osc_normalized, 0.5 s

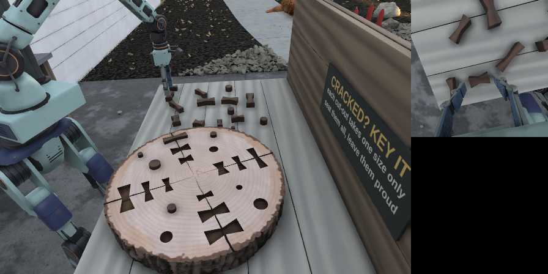R 258 488 60, 1 0 -100, 38 -92 1, 76. Base. Camera 904 -437 574, -37 72 -59, 91 40 -8

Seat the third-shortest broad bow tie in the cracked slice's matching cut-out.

[-0.003, 0.006, -0.018, 0.000, 0.000, 0.000, -0.11, 0.000, 0.000, 0.000]
